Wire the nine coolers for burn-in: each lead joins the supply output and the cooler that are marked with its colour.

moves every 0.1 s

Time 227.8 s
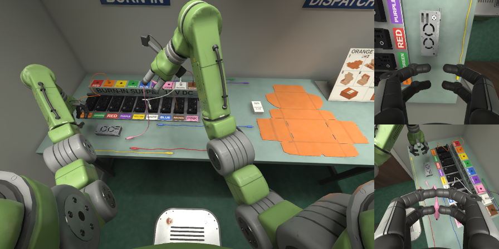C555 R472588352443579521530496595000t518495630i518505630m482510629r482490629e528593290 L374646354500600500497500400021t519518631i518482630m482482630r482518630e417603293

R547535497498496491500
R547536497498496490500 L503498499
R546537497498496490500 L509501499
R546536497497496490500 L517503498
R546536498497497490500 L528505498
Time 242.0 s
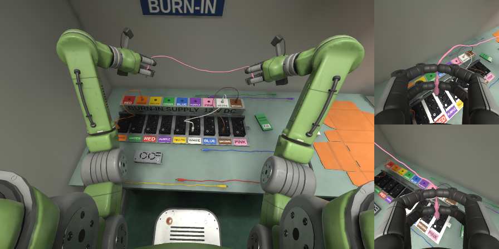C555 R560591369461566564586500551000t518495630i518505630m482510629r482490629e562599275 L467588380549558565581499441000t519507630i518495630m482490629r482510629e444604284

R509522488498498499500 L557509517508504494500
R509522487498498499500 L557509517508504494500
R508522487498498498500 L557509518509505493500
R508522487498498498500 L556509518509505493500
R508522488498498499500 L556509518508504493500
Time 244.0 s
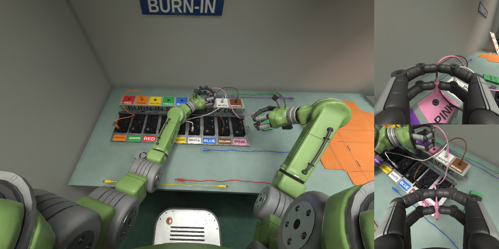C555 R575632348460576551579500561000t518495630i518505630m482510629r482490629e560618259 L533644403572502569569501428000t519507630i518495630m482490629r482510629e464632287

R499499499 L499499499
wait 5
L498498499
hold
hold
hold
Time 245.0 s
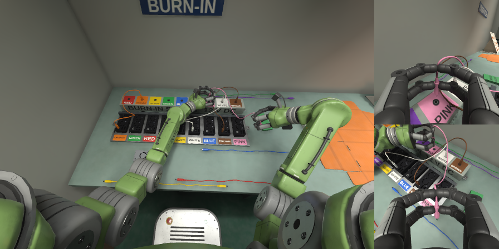C555 R575632348460576551579500561000t518495630i518505630m482510629r482490629e561618259 L533644403572502569569500428000t519507630i518495630m482490629r482510629e464632287

Re499496499 L499505500e501492503
L499510500
L499509499
L499508499
L499505499
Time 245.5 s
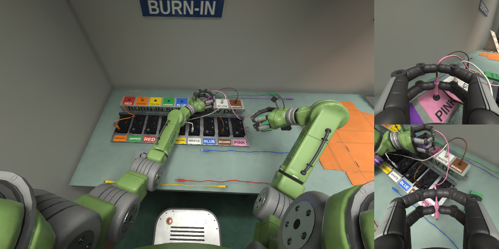C555 R575633348460576551579501561000t518495630i518505630m482510629r482490629e560618259 L533649403572502569569500428000t519507630i518495630m482490629r482510629e464632288

L499504499
L499506498
L499508498
L499510498
L498511498
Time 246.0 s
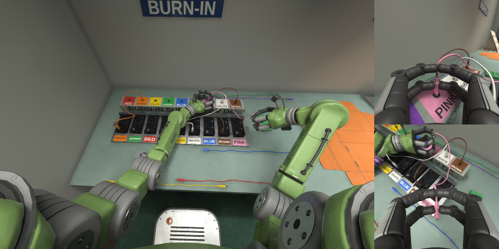C555 R575633349460576551579500561000t518495630i518505630m482510629r482490629e560619259 L533652404572501569569501428000t519507630i518495630m482490629r482510629e464632289

L498510498
hold
hold
Re499496499 Le501493501
L498512497
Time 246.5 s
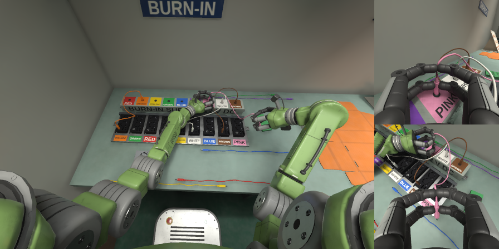C555 R575634349460576551579501561000t518495630i518505630m482510629r482490629e560619259 L533653404572501569569501428000t519507630i518495630m482490629r482511629e465631290

L498515497
L498517496
L498516496m500525482
L498519496
L498521496
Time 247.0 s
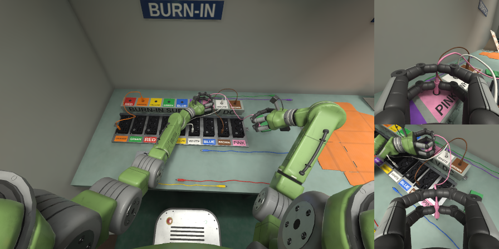C555 R575635349460576551579500561000t518495630i518505630m482510629r482490629e560619260 L533655404572500569569501428000t519507630i518495630m482491628r482511629e465631292

L498522496
hold
hold
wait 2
R499502503502500502500 L499510497
R497503503505499504500 L499500499r500475482
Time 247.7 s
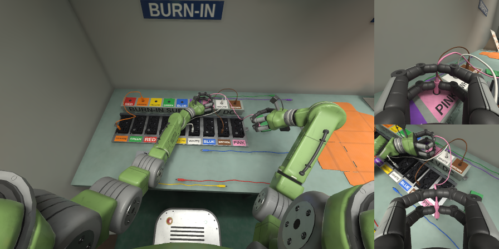C555 R575635349460576552579500561000t518495630i518505630m482510629r482490629e560620260 L533655405572500569569501428000t519507630i518495630m482491629r482511629e465631292

R495504502508499506500 L499498499t499488491i500519485m500518488r500481488
R494504501511500509500 L498497498t499501497i500502496m500504497r500495497
R494504500513499510500 L491490492t500510500i500489500m500493501r500506501
R494504499513499510500 L484480486500500500500t500511501i500486500m500491502r500508501
R493504499513500510500 L481463490498500502500t500511502i500486501m500490502r500508501
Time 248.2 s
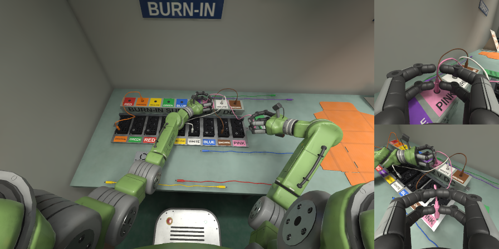C555 R571637349448556564578501562000t518495630i518505630m482510629r482490629e557625252 L529651400572503569569500428011t518515630i518488629m482487629r482514630e462633284

R492504499513500510500 L481452495496500504500t500504501i500493501m500495501r500505501
R493506500513499510500 L483445499495500505500i500499500r500501500
R493506501512499510500 L486446499494500507500t500499500
R494506501512499510500 L487445498492500508500i500501500r500499500
R494507501513500510500 L488444496491500508500
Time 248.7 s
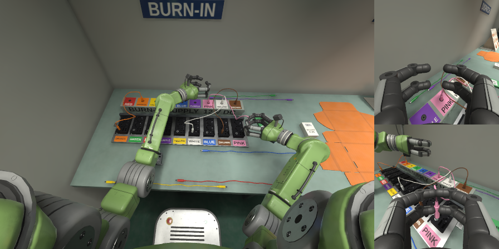C555 R568639351439529574577501564000t518495630i518505630m482510629r482490629e554631248 L521623399571518568569501428021t518519631i518482630m482481630r482518630e459623282

R494509500513500510500 L486446493491499509500
R494514500512499509500t500518486 L483449488490497510500
R495521501510500508500 L478462478486492511500e501476498
R496527502508500506500 L475475470485488512500e501481491
R495523504504500503500 L478486472488489510500
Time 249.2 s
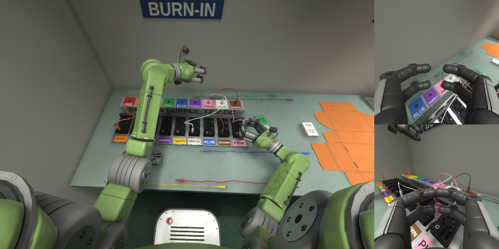C555 R565647352436505577577500564000t518495630i518505630m482510629r482490629e554636247 L511602392560543568575500434021t518518631i518482630m482482630r482518630e459610281

R494516505 L484493479491492508500
R495509504500500500500 L490498486493495505500
R497504503 L495500492496497502500
L498501496
L499500498
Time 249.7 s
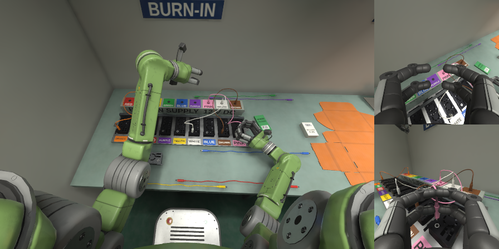C555 R563653354436502577577500564000t518495630i518505630m482510629r482490629e554637248 L504600384546557568583500444021t518518631i518482630m482482630r482518630e459607279

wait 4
L500500499
hold
hold
hold
R499504500499500501500
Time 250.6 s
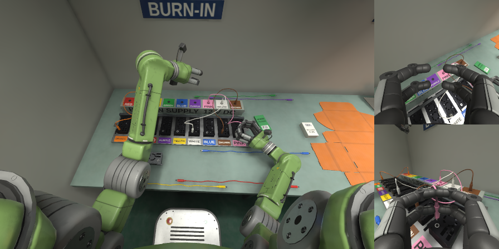C555 R563653354436502577577500564000t518495630i518505630m482510629r482490629e554637248 L504600384547557568582500443021t518518631i518482630m482482630r482518630e459607279

R498508500498500502500
R499508500
R500506499
R499505499
R499505499
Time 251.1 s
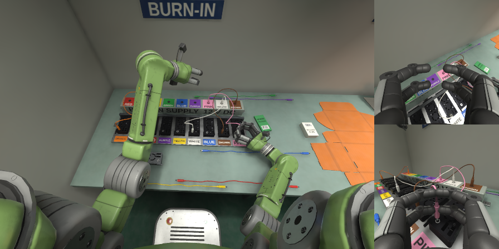C555 R563657354436502577577503564000t518495630i518505630m482510629r482490629e555638249 L504600384547557568582500443021t518518631i518482630m482482630r482518630e459607279

R499505499
R500506498
R499506498
R498506499
R498506499
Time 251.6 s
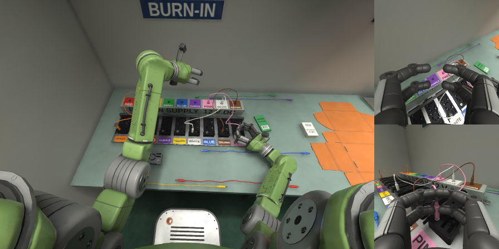C555 R563659355436502577577502564000t518495630i518505630m482510629r482490629e555638250 L504600384547557568582500443021t518518631i518482630m482482630r482518630e459607279

hold
hold
hold
hold
R499504498
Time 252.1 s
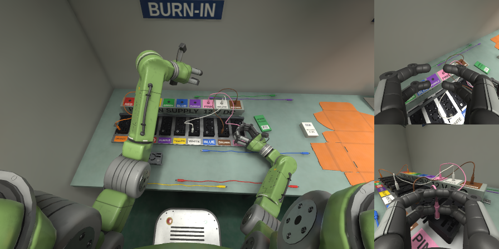C555 R563660354436502577577502564000t518495630i518505630m482510629r482490629e555638250 L504600384547557568582500443021t518518631i518482630m482482630r482518630e459607279

R498506498
R498507498
R498508498
R498510498
R498511497
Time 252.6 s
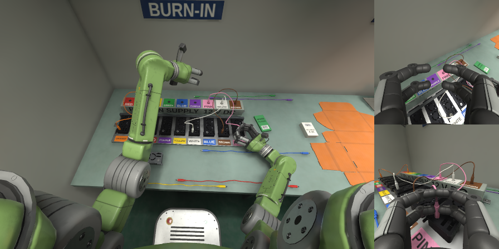C555 R564661355436502577577501564000t518495630i518505630m482510629r482490629e556638251 L504600384547557568582500443021t518518631i518482630m482482630r482518630e459607280

hold
hold
R498512498 L496501500499500501500
R498513498 L491500499
Rm500474480e500501500 L485500498e495504500
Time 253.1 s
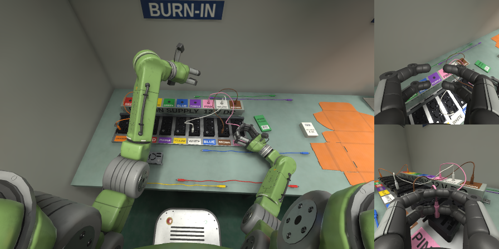C555 R564661355436501577577501564000t518495630i518505630m482510629r482490629e556638251 L502600384546557568582500443021t518518631i518482630m482482630r482518630e459607280

L481501497499500501500e494507500
R499507498 L478501497e493503498
R500500499t500517486 L478500498499500501500e492500497
R500499499t500511491i500481485m500481487r500519487 L479500497498500501500e492500498
R501498498t500498498i500498495m500495496r500505496 L478500495e493501499
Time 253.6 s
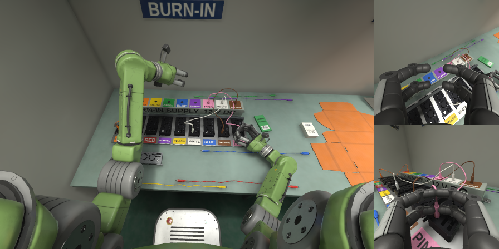C555 R564660354436502577577503564000t518494630i518505630m482510629r482490629e555638249 L489601381545560566582500443021t518518631i518482630m482482630r482518630e454609277

R507491491499500499500t500488502i500512500m500507501r500493501 L477499494e492502500
R512480484496499496500t500488500i500513500m500509501r500492501 L477498494499500501500e493504502
R509465488490497489500i500513502m500509501r500491501 L477499494
R501456497485495484500t500496500i500506501m500505501r500495501e502488503 L477499494499500501500
R496448508484498485500m500501500r500499500e505486509 L476500495e496500500
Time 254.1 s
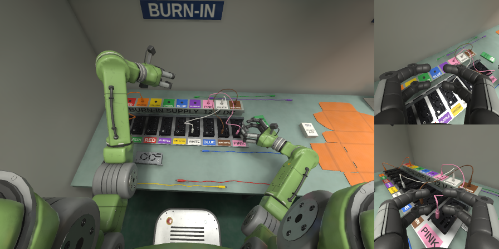C555 R567646351436526572574501567021t518481631i518518631m482519631r482481631e555634248 L476601379544561565582501443021t518518631i518482630m482482630r482518630e450610277

R492446517485503487500t500501500e504492507 L477500496499500501500e492498499
R489445522487506490500 L477500496
R489446524489507492500 L477501495498500500500
R489446524490507492500 L477499495e492502504
R488447524490508493500e506487519 L477499495499500501500e492503504
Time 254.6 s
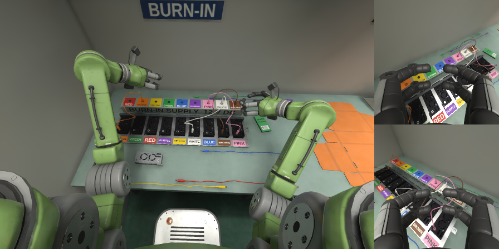C555 R562617363451553569582501557020t518482630i518518631m482518630r482482630e560624260 L464601376544563564582500443021t518518631i518482630m482482630r482518630e446610277

R488448524490509493500e503490518 L477500495e492500501
R490450523490507493500 L479500495499500501500
R494468514492504495500 L487500496
R498489503
R500499499
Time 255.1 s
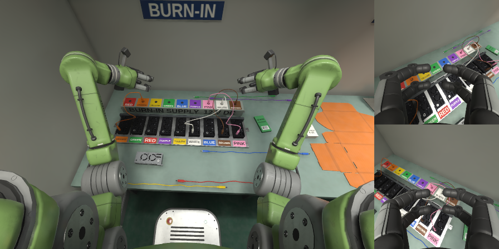C555 R558601371463565566587500549020t518482630i518518631m482518630r482482630e562612275 L457602375544564563582500443021t518518631i518482630m482482630r482518630e443610276

hold
hold
hold
hold
R500501499
hold
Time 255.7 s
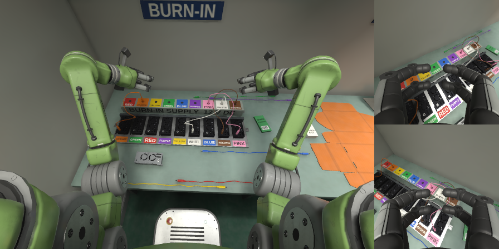C555 R558602371462564567587500549020t518482630i518518631m482518630r482482630e562612275 L457602375543564563582500443021t518518631i518482630m482482630r482518630e443610277

hold
hold
B502498500
B509493500
R500500500 B519485500
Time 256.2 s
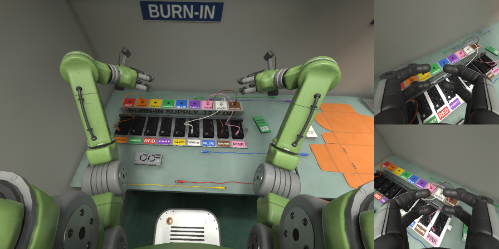C555 R559601372463564567587499549020t518482630i518518631m482518630r482482630e562613276 L457601376544564564582500443021t518518631i518482630m482482630r482518630e443610278

B528477500
B536470501
B542465501
L502500501 B547461501
B548460500
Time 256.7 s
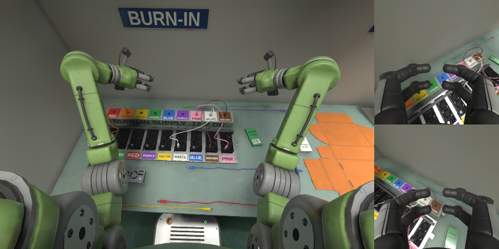C555 R558602371462564567587500549020t518482630i518518631m482518630r482482630e559613272 L457602375543564563582500443021t518518631i518482630m482482630r482518630e440610274

B548460500
B546462501
B542465501
B535470500
B528477500
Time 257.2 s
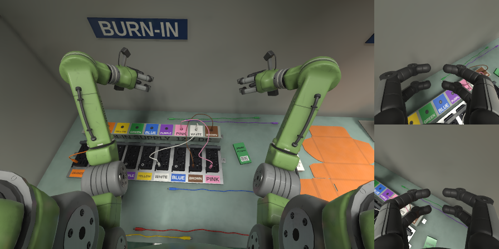C555 R558602370462564567587500549020t518482630i518518631m482518630r482482630e561612274 L457602374543564563582500443021t518518631i518482630m482482630r482518630e442610275

B520484500
B510492500
hold
hold
hold
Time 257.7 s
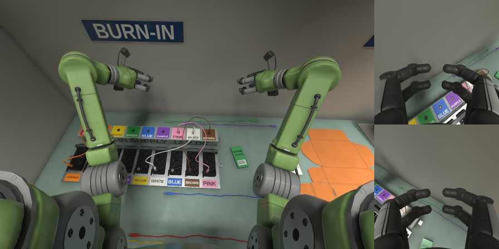C555 R558602370462564567587500549020t518482630i518518631m482518630r482482630e561613274 L457601374543564563582500443021t518518631i518482630m482482630r482518630e443610276

hold
hold
hold
hold
hold
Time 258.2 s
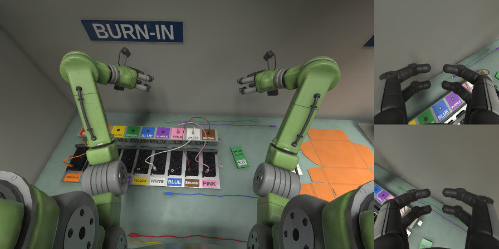C555 R558602371462564567587500549020t518482630i518518631m482518630r482482630e561613275 L457602375543564563582500443021t518518631i518482630m482482630r482518630e443610276

hold
R501500498500499499500
R508505499498496496500
R517512499496492493500
R529520499494487488500
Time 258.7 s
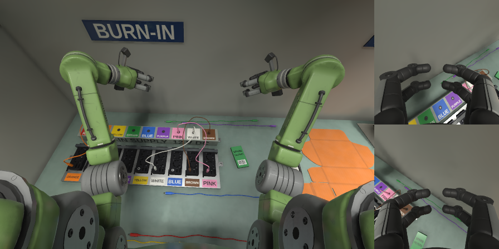C555 R564606371462570560582495557020t518482630i518518631m482518630r482482630e564611277 L457602375543564563582500443021t518518631i518482630m482482630r482518630e443610277

R538526497492482484500
R541528496491480482500
R542529496491480482500
R542529496491480481500
R541530495491480481500
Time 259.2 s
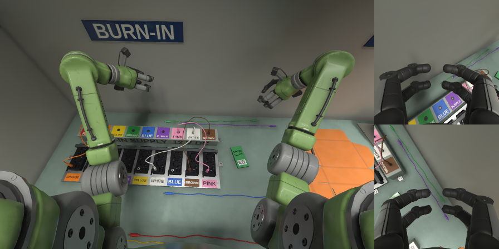C555 R587623368471590534551485585020t518482630i518518631m482518630r482482630e572604286 L457602375543564563582500443021t518518631i518482630m482482630r482518630e443610277

R541530495491481481500
R542530495491481481500e509494514 Le500501501
R542533495491480481500e508498512
R540537496492481482500
R532546498494486485500
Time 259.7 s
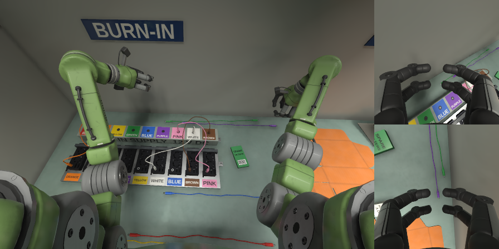C555 R610642366493599511512490599020t518482630i518518631m482518630r482482630e578603294 L457601375543564563582500443021t518518631i518482630m482482630r482518630e443610277

R522553502496490489500
R511558504498495493500
R504556506
R500546505
R499533503502500499500
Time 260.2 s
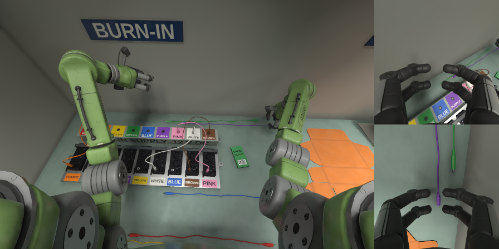C555 R615670368500600507504493600020t518482630i518518631m482518630r482482630e578614296 L457601375543564563582500443021t518518631i518482630m482482630r482518630e442610277

R499519502
R499511500
R498504500
hold
hold
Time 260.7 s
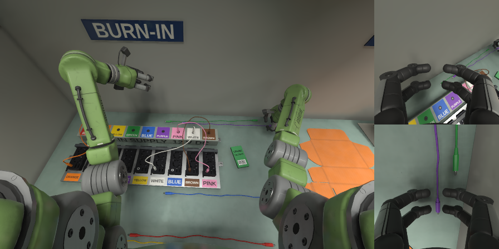C555 R614675368500600508504492600020t518482630i518518631m482518630r482482630e578616295 L457601375543564563582500443021t518518631i518482630m482482630r482518630e443610277

hold
R500499499
hold
R500498499
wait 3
R501502499
R501505499
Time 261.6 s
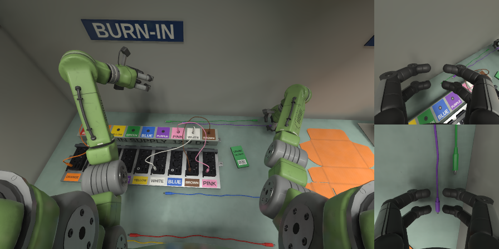C555 R615675368500600508504492600020t518482630i518518631m482518630r482482630e578616295 L457601375543564563582500443021t518518631i518482630m482482630r482518630e443610277

R501507499
R500509499
R499509499
R499506499
R499502500
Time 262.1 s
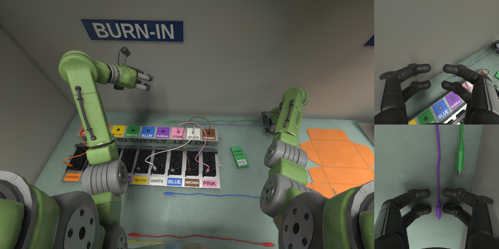C555 R615679368500600508504492600020t518482630i518518631m482518630r482482630e578617295 L457601375543564563582500443021t518518631i518482630m482482630r482518630e443610277

R499501499
hold
R500501499499500500500t500502501i500497500m500497500r500502501
Rt500504501i500495500m500495500r500504501
R499501499
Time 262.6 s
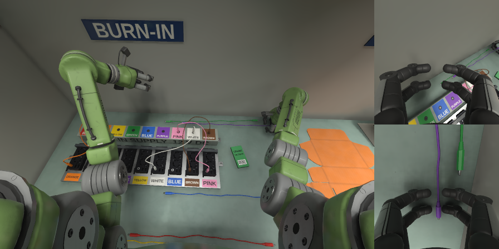C555 R616679369500600507504493600016t518484630i518516631m482516630r482484630e578616296 L457601375543564563582500443021t518518631i518482630m482482630r482518630e443610277

Rt500503500i500495500m500495500r500505500
Rt500503500i500495500m500495500r500505500
Ri500495500m500495500r500505500
Rt500503501i500495500m500501500r500500501
Rt500503500i500495500m500501499
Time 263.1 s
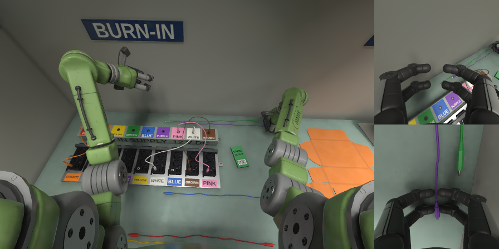C555 R615679369501600507504493600004t518489630i518509631m482512631r482489630e578616296 L457601375543564563582500443021t518518631i518482630m482482630r482518630e443610277

Rt500504500i500495500r500499500
Rt500504500i500495500
Rt500504500i500495500
Rt500504500i500494499
Rt500503498i500493496m500495498r500506498
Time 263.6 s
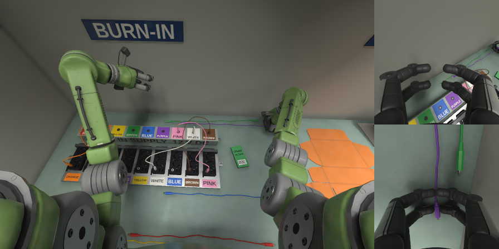C555 R615679369500600507504493600000t518492631i518506632m482513630r482488630e578616296 L457601375543564563582500443021t518518631i518482630m482482630r482518630e443610277

Rt500511492i500482487m500484491r500517490
Rt500517486i500474477m500475482r500525481
Rt500519485i500472474m500474480r500526479
R499500499r500526480
R499495499
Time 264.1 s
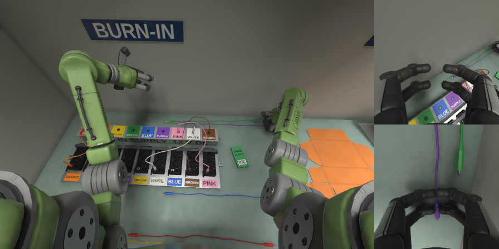C555 R615680369500600507504493600000t518493630i518506631m482510629r482490629e578616296 L457601375543564563582500443021t518518631i518482630m482482630r482518630e443610277

R499490499
R499485499
R500483499
R500487499
R499493499
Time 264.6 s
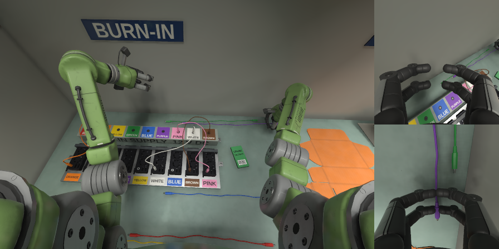C555 R615673369500600507504493600000t518493630i518506631m482510629r482490629e578615296 L457601375543564563582500443021t518518631i518482630m482482630r482518630e443610277

hold
hold
R500499499
hold
hold
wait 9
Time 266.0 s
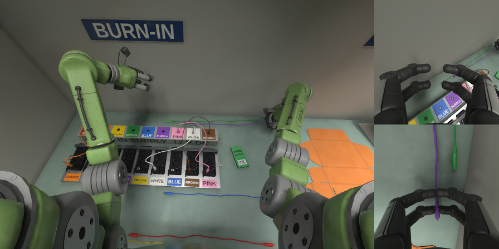C555 R615673368500600507504493600000t518493630i518506631m482510629r482491629e578615296 L457601375543564563582500443021t518518631i518482630m482482630r482518630e443610277

hold
hold
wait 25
R499487495
R498474491501501500500
R495460489502503504500
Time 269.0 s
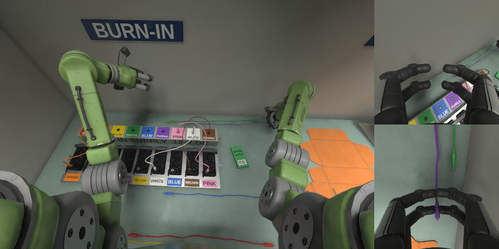C555 R615668367501600508505492600000t518493630i518505631m482510629r482491629e578615294 L457601375543564563582500443021t518518631i518482630m482482630r482518630e442610277

R493449489503505509500e506486496
R490444491504508513500
R488444494505510516500
R486444495506511517500
R484444495506511517500
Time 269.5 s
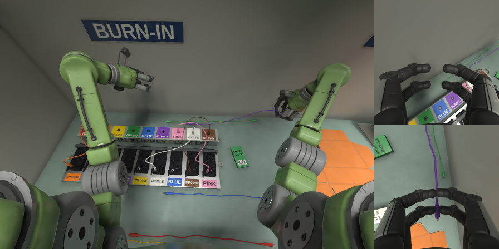C555 R610642364482597517520486597000t518493630i518505631m482510629r482491629e581604290 L457602375543564563582500443021t518518631i518482630m482482630r482518630e443610277

R482444494505510516500
R481445493505509515500
R480446493505509515500
R479447494505509515500
R478447493505509514500
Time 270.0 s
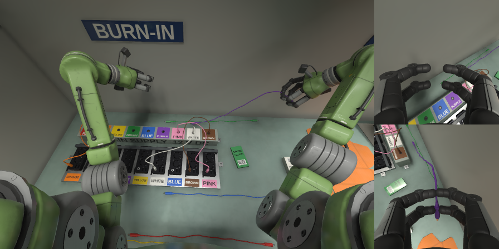C555 R598610361460585534544485589000t518493630i518505631m482510629r482491629e581587283 L457601375543564563582500443021t518518631i518482630m482482630r482518630e443610277

R478447493504508514500e497482490
R478447493504508514500e500490493
R478448493505508513500e500495495 Le500500502
R478448493505508513500
R479448493505508513500
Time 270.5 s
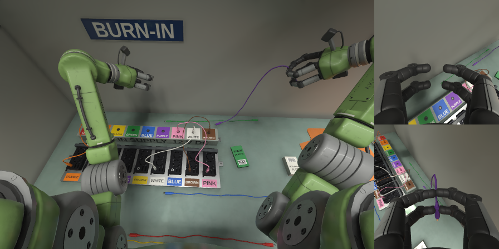C555 R586580359448570549560490579000t518493630i518505631m482510629r482491629e579579278 L457600375543564563582500443021t518518631i518482630m482482630r482518630e442610277

R479448492505508513500i500472475
R478449492505508513500m500474481
R478450493505508513500
R480453493505507512500
R487471495503504508500
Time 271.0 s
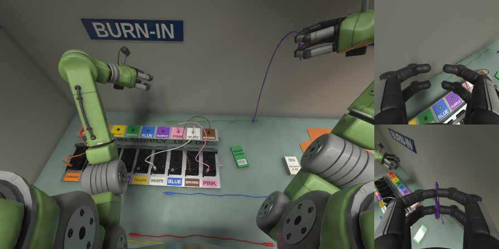C555 R575552356442553563573499568000t518493630i518505631m482510629r482490629e579578278 L457601375543564563582500443021t518518631i518482630m482482630r482518630e443610277

R495489497
hold
hold
hold
hold
